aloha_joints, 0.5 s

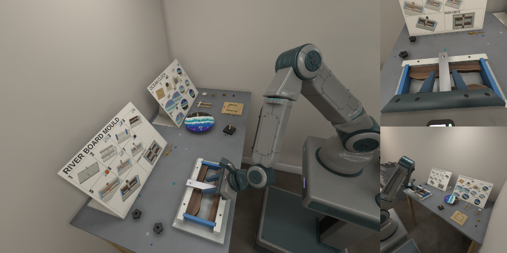R joints -9 43 48 120 63 -58 131, 525 339 81, 77 10 -63, 12 -99 -1, 42. Torso joints 522. Base. Camera 384 656 704, 38 -65 -66, -90 -43 -9
[-0.153, 0.752, 0.841, 2.093, 1.103, -1.013, 2.280, 0.38, 0.522, 0.000, 0.000, 0.000]

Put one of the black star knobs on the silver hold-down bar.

[0.001, 0.682, 0.892, 2.157, 0.854, -0.661, 2.116, 0.51, 0.522, 0.000, 0.000, 0.000]
